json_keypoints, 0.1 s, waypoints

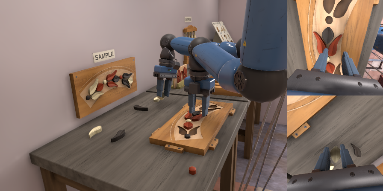R 513 -175 68, 7 20 -98, 43 88 21, 30. L 314 -61 56, 3 -2 -100, -99 13 -4, 39. Base. Camera 68 689 366, 51 -81 -30, -85 -52 -7
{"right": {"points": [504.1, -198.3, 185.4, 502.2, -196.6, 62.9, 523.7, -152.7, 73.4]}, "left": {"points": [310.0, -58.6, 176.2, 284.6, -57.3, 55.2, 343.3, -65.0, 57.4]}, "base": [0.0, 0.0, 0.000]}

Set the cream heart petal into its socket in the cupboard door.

{"right": {"points": [472.9, -194.6, 185.6, 486.1, -189.4, 66.0, 490.6, -170.1, 69.0]}, "left": {"points": [358.0, -16.0, 187.1, 350.4, -17.2, 63.7, 408.2, -24.7, 74.4]}, "base": [-0.4, 0.6, 0.001]}
